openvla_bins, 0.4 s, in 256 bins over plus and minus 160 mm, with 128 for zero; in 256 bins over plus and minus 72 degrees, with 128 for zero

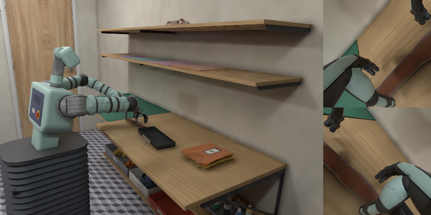R -153 112 1811, -3 96 26, 80 -14 58, 62, tips 13 2 105, 18 77 105, 4 77 105. L -247 76 1931, -3 96 27, -80 14 -59, 63, tips 13 -3 104, 18 -78 105, 4 -78 105. Base. Camera 1431, 3 -96 -27

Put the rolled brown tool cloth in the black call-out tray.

128 144 133 128 128 128 189 128 131 128 128 128 128 128 125 128 127 145 132 128 128 128 188 128 126 128 128 131 128 128 130 128 128 128 128
